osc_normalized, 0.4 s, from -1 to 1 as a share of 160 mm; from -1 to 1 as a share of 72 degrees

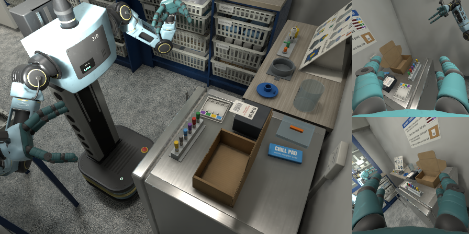R 427 -374 364, 61 79 -11, 69 -59 -42, 112, tips 19 -66 131, 19 66 131, -19 66 131, -19 -66 131. L 367 205 343, 53 -83 -18, -83 -45 -32, 112, tips 19 66 131, 19 -66 131, -19 -66 131, -19 66 131. Base. Camera 871 -542 855, -37 53 -76, 85 52 -5

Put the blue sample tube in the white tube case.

[0.021, 0.012, -0.004, 0.000, 0.000, 0.000, -1.00, 0.000, 0.000, 0.000, 0.000, 0.000, 0.000, 0.000, 0.000, 0.000, 0.000, 0.000, 0.000, 0.021, 0.012, -0.009, 0.000, 0.000, 0.000, -1.00, 0.000, 0.000, 0.000, 0.000, 0.000, 0.000, 0.000, 0.000, 0.000, 0.000, 0.000, 0.000, 0.551, 0.353, -0.071]
